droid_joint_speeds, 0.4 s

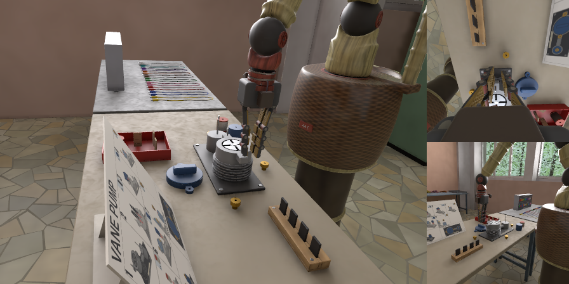R joints -13 23 38 86 -1 33 -59, 585 131 166, 1 -1 -100, 96 -29 1, 18. Torso joints 357. Base. Camera 1084 655 515, -53 -73 -43, -83 56 7

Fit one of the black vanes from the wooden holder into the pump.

[-0.39, 0.18, 0.06, -0.10, -0.01, -0.14, 0.40, 0.86, 0.000, 0.000, 0.000, 0.000]
